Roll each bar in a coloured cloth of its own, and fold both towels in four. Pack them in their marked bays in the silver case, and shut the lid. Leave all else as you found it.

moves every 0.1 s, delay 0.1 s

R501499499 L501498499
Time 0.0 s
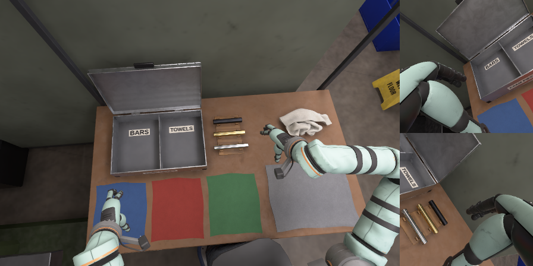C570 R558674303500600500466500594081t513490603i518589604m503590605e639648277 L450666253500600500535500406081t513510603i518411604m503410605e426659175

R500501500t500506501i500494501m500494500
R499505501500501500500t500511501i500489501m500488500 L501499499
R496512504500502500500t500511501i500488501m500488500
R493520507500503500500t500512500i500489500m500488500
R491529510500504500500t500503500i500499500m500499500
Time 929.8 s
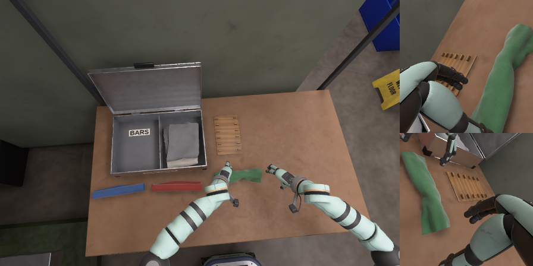C570 R579734286497600504441496580071t512497605i518582606m504581606e650701220 L529742289500600500463500407075t512504604i518417605m503417605e470688214

R486502503500501500500 L500499499500500500500
R487503503500502499500
R487503502 L500499498
R487502503500501500500
R487503503 L500500499
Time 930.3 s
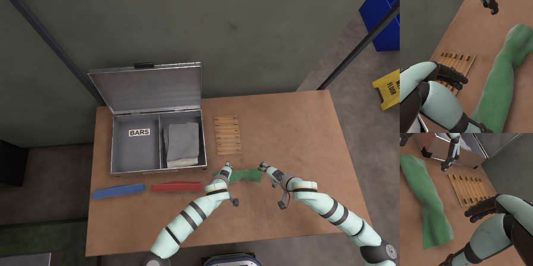C570 R571736289499600502443497582076t512495605i518584606m504583606e643702223 L529743290500600500463500407075t512504604i518417605m503417605e470689214

R487505502500501500500 L501501500
R488506502 L501501499
R488506502500501499500 L501501499
R489506501 L501502499
R489506501500501500500 L500503499
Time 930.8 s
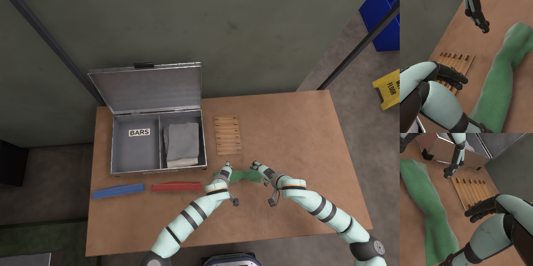C570 R564740291499600501444499583076t513495605i518584606m504583606e636703225 L529744290500600500463500407075t512504604i518417605m503417605e471689214

R489507501500501500500 L500503499e504501501
R490508501500501500500 L501503499e504501501
R489508501500501500500 L501503499e504503501
R490507501500501500500 L501503499
R491506501500501500500 L500502500
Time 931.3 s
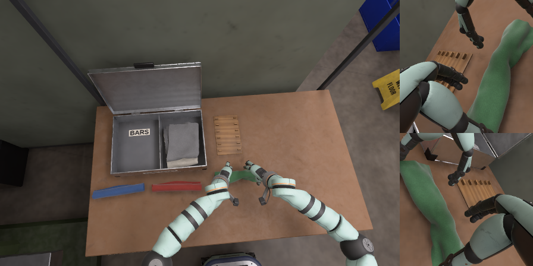C570 R558745292499600500446499584076t513495605i518584606m504583606e629705226 L530747290500600499463500407075t512504604i518417605m503417605e472690214

R493505500 L500502499
R496502499
R498500499
R499499499
hold
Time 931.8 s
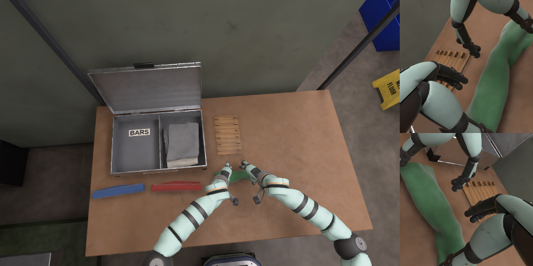C570 R555748293500600500446500584076t513495605i518584606m504583606e625706226 L530748290500600500463500407075t512504604i518417605m503417605e472691214

L500499499
hold
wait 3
R501498498 L501498498
R502498498 L502498498
hold
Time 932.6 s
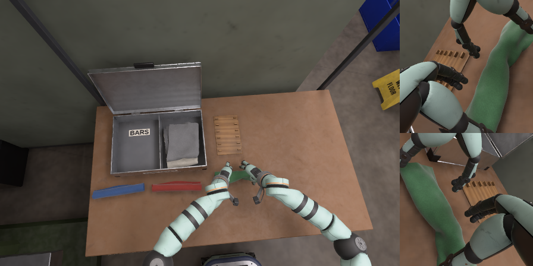C570 R555748293499600500446499584076t513495605i518584606m504583606e625706226 L530748290500600500463500407075t512504604i518417605m503417605e472691214

hold
R500500498 L500500499
R500501498 L500501499
R500503499 L500503498
R501506499 L500505498
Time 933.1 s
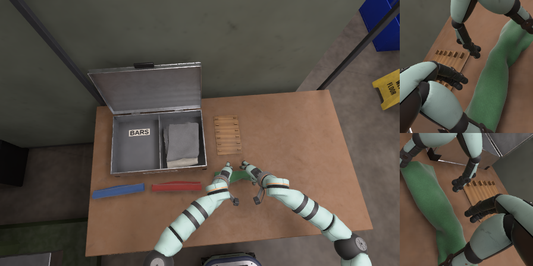C570 R555749292499600500446499584076t513495605i518584606m504583606e626706226 L530749290500600500463500407075t512504604i518417605m503417605e473691214

R501508499 L500507499
R500508499 L500509499
R500508498 L500510498
R500509498 L500509498
R500508499 L500507499
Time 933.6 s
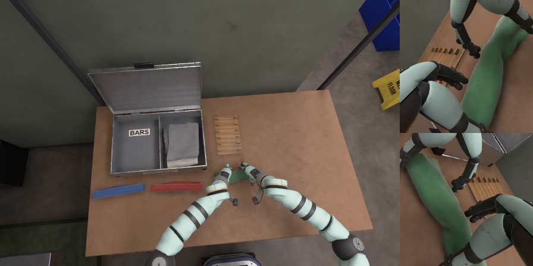C570 R555753293499600500446499584076t513495605i518584606m504583606e625709225 L530753290500600499463500407075t512504604i518417605m503417605e473694214

R500506499 L500506499
R500504499 L501504498
R500501498 L501502498
hold
R500500499t500504501i500497501m500498500 Lm501500500
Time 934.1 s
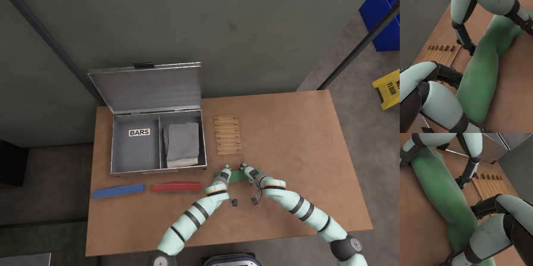C570 R555757292499600501446499584076t513495605i518584606m503584605e624711225 L530757290500600500463500407075t512504604i518417605m503417605e474696214

Rt500511502i500493501m500495500
Rt501518502i499489502m500493500
Rt501521501i499487501m500492500 Lt501496500i500503500m501504501
Rt501527499i499485500m500491500 Lt501491500i500509500m501509501
R501501500t501525497i500486499m500492500 Lt500488500i500512500m501513501
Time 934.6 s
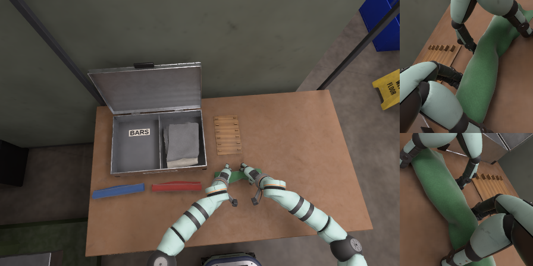C570 R555757292499600500446499584059t513505607i517574607m503578605e624710225 L530757290500600500463500407074t512504604i518417605m503417605e474696214

Rt501521496i500489498m500493499 Lt500488500i500512500
Rt502525491i500483495m500486498 L499501500t500488500i500512500m500512500
Rt502526488i500475492m500477496 Lt500488500i500512500m500512500
R500501499 Lt500489500i500512500m500512500
Rt501519491 Lt500490500i500512500m500512500
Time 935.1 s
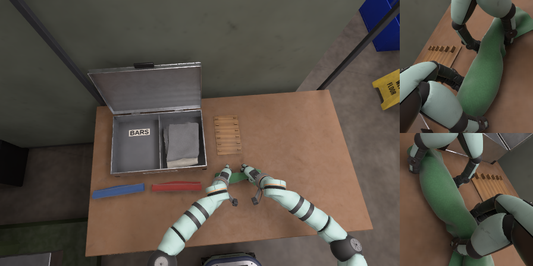C570 R555757293499600501446499584019t515530603i517562606m503561604e624711225 L531757291501600500463501407044t513488605i518434605m504429605e474696214

Rt500511495m501494499 Lt500490500i500511500m500512500
Rt500511495i500486495 Lt499489500i500506500m500512500
Ri500485495m500497500 Lt499488500i500505500m500505500
Rt500513494i500484495m500497500 Lt499498499m500505500
Rm500496500 Lt500484496i500512497m500503499
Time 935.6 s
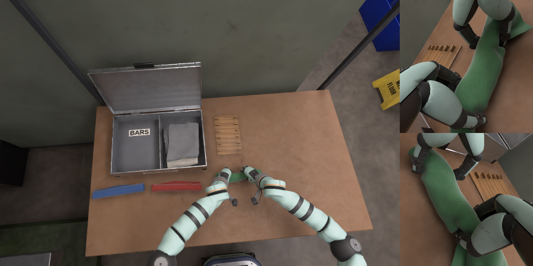C570 R555757293499600500447499585000t516538600i517552603m504548602e624711225 L530757290500600499463500407026t513484606i518445606m504446605e474696214

Rt500514494 Lt502472491i499520493m500508497
Rt499514494m500497499 Lt502464487i499524491m500510496
Rt499512495i499485495m500498499 Li499522491
R500499499t498510496i499487496 Lt500478490m500504498
Rt498508497i499489497m500500501 Lt499483493i502515494
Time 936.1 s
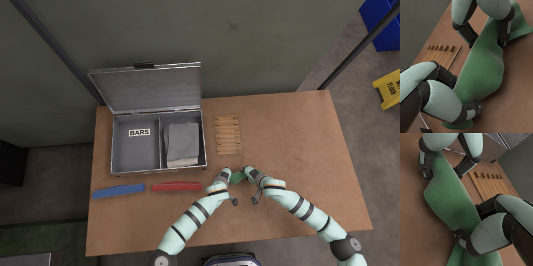C570 R555757293499600500447499585000t517537600i518551603m504545602e624711225 L531757291501600500463500407002t517469602i515453604m504455602e474696214

R500499499500499499500t497507498i499490498 L498500499t499484494i503514495m501500500
Rt497506498i499491498m500501500 Lt498486495i503513496m500500501
Rt497502500i499495499m500502500 L499500500t497488496i503511497m500499501
R501499500t497502500i500495500m500502501 Lt495494499i500507499m500498502
Ri500496500m500502501 Lt494501501i500503500m500496502
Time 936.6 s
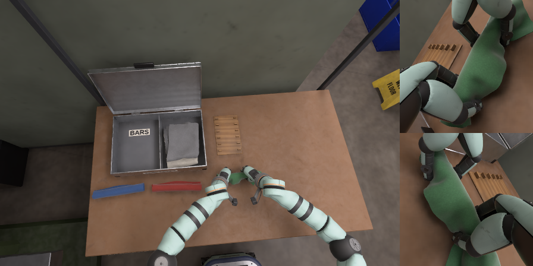C570 R555757293500600500447500585002t517533602i517550604m504546603e624710225 L530757291501600500464500407001t519469602i518454604m504456602e475696214

Lt494501501i500502501
L500500499
R501500501t497503499i500497499 Lt494501500i500500501m500498501
Rt497502500i500498500m500501501 L499501500
Ri500499500 Li500501500
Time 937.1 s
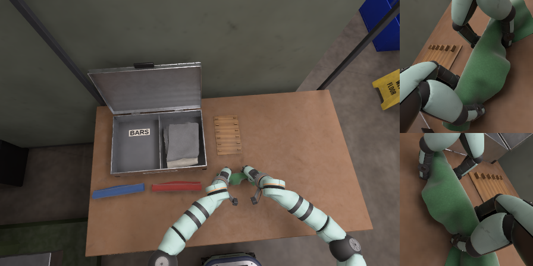C570 R555757293500600500447500585005t517531603i517549604m504548604e623710225 L530757291500600500464500407009t518475605i518454605m504452604e475696214

Ri500498500
Ri500498500
Rt496501500i500499500
Rt496500500
Rm500501500 Lt496496500
R501500500t496499500i500499500
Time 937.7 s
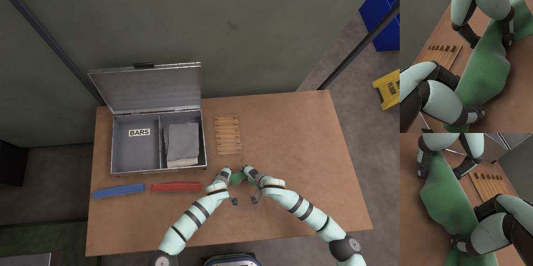C570 R555757293500600500447500585007t517530604i517550605m504549605e623710225 L530757291501600500463500407012t517477605i517454605m504451605e475696214

Ri500500501
hold
Rt497502500i500499500m500499500
Rt497504499
hold
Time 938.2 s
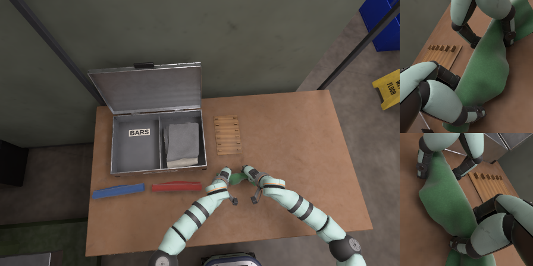C570 R555757293500600500447500585010t516527604i517550605m504549605e623710225 L531757291501600499463500407013t516477605i517453606m504451605e475696214

Rt497503499
Rm500501500
hold
Rt497504499
Rt498506499i500497499m500499500
R501499500t498507499i500496499 L499501500
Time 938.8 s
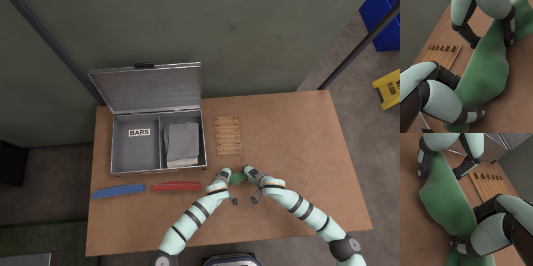C570 R555757293500600500447500584010t516527604i517550605m504549605e623710225 L531757291501600499463500407013t517477605i517453606m504451605e475696214

R501498500 L499499500
R501495500 L499496500
R500492500t497505499i500497499 L499493500
R500488499t497503499 L499489499
R501486498i500497499 L500486498
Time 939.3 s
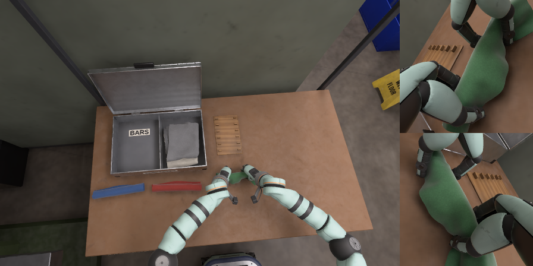C570 R555756294500600500447500585009t516528605i517551605m504548605e623710225 L530756292500600499463499407014t515477605i518451606m504451605e475696214

R501485499t498502499m500501500 L500485498
R500486501t498502500i500497500 L500486501
R499487505t498501500i500498500 L499488505
R499488508 L499489507
R499489508 L499489507
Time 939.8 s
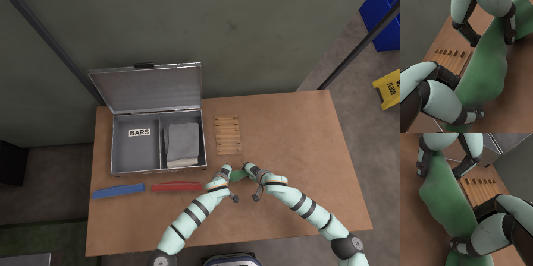C570 R555750296500600500447500585013t515526605i518553606m504549605e623706226 L530750293500600499463500407014t515477605i518450606m504451605e475693215

R500490506 L499490506
R500492503 L500492504
R500494501 L500494501
R500496500 L500496499
hold
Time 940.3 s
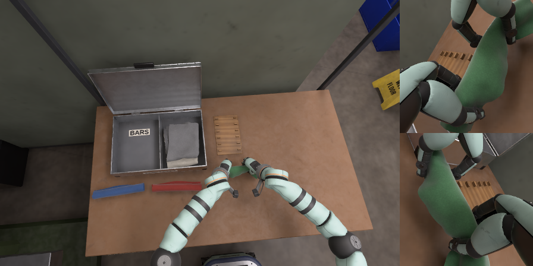C570 R554746299500600500447500585014t515525605i518554606m504549605e620704227 L530747297500600499463499407014t514477605i518450606m504451605e478691216

hold
hold
R501497498
hold
R500498498501500501500 L500498498501501499500
